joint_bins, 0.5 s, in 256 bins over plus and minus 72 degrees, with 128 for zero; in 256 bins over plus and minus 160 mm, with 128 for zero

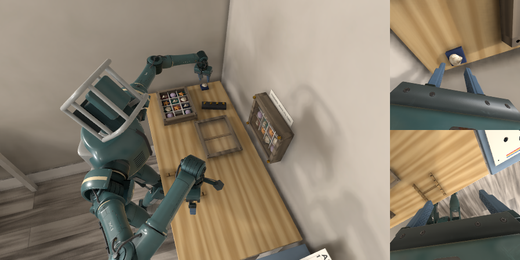R joints 131 53 -102 116 -59 98 -118, 358 -213 321, 0 0 -100, 0 -100 0, 110. L joints 71 82 -80 57 -95 71 -134, 388 723 83, 10 20 -97, -94 34 -3, 46. Torso joints 353. Base. Camera 376 -587 1180, -2 62 -78, 100 4 0

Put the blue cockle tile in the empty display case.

128 128 128 128 128 128 128 255 124 120 118 113 138 116 122 107 130 128 128 128
